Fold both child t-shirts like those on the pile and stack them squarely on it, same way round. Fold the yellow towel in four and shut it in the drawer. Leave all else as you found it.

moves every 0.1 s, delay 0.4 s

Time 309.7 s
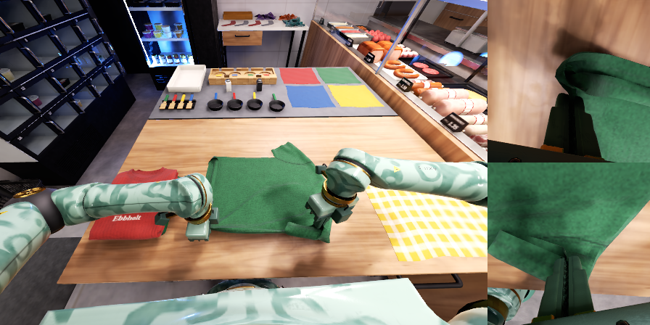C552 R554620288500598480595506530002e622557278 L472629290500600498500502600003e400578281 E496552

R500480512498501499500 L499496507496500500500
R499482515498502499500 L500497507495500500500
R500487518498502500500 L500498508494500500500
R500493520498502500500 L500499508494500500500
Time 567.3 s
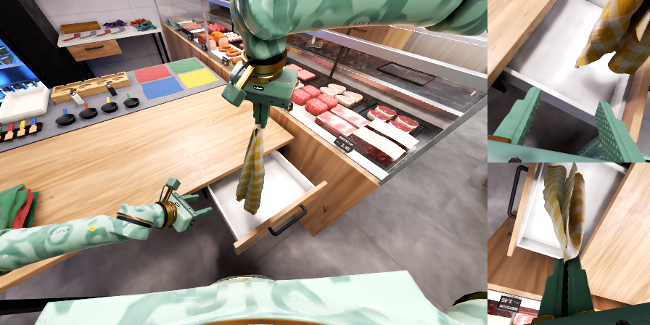C552 R510563329506598516407500536002e577505305 L465628311547571553575500434059e375574253 E496552

R500479499e498474494 L500479499e501483494
R500480500e498475494 L500480500e502484494
R500480500e498474494 L500480500e502484494
R500480500e498474494 L500481500e502485493
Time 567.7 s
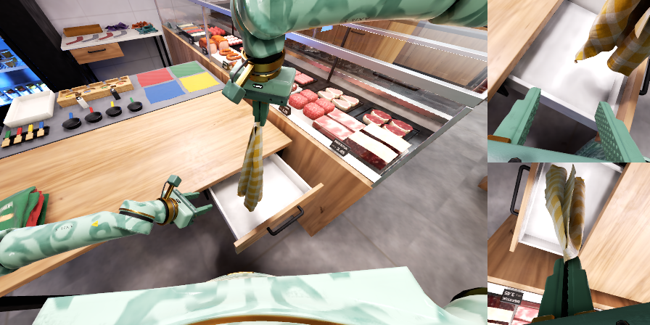C552 R509564332506598516407500536002e576503305 L465629313547571553575501434059e375576253 E496552

R500484500e498476496 L500484499e503487492
R500490500e498482497 L500490499e503491493
Re499490498 Le502498495
hold
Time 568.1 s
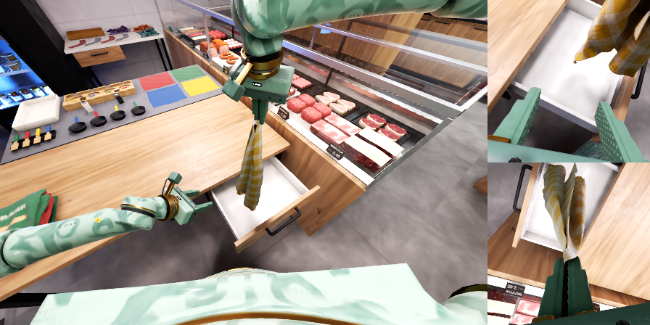C552 R509564334506598516407500536002e575500305 L465629315547571553575500434059e376577253 E496552

hold
L500498500
hold
hold
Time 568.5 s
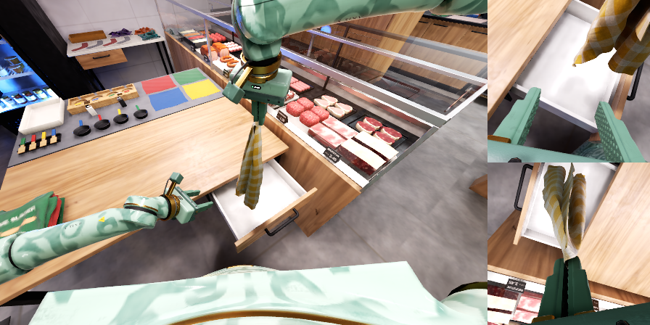C552 R509566335506598516407500536002e573499305 L465631317547571553575500434059e377580251 E496552

hold
hold
hold
hold
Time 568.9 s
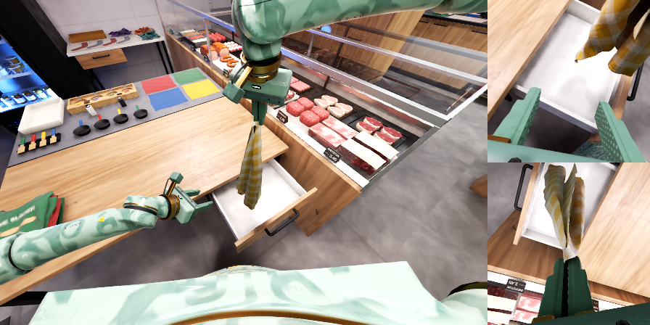C552 R509566335507598516407500536002e573499304 L465631317547571553575500434059e377580251 E496552

hold
hold
hold
hold
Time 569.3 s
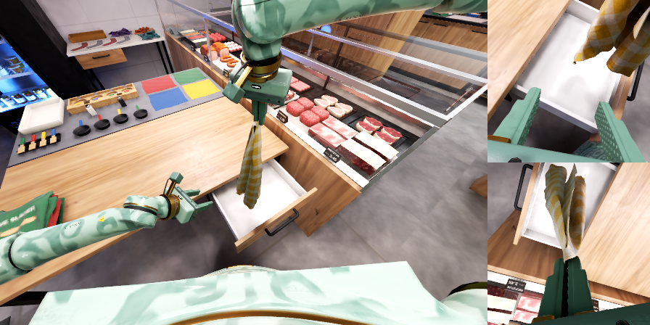C552 R509566335507598516407500536002e573499304 L465631317547571553575500434059e377580251 E496552

hold
hold
hold
hold
